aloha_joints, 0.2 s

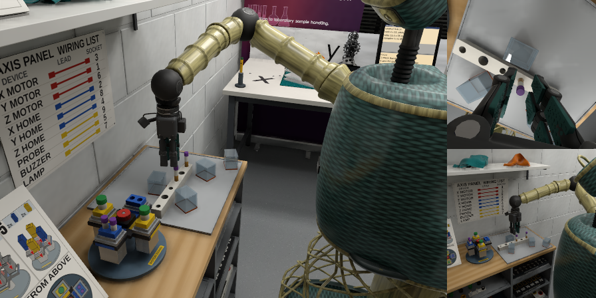R joints 115 24 72 109 -71 -76 67, 641 51 119, 0 0 -100, 21 -98 0, 27. Torso joints 492. Camera 277 907 653, 20 -86 -48, -97 -24 3
[2.002, 0.422, 1.255, 1.909, -1.237, -1.328, 1.173, 0.24, 0.492]

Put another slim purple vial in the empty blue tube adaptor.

[2.004, 0.424, 1.251, 1.908, -1.237, -1.330, 1.170, 0.24, 0.492]
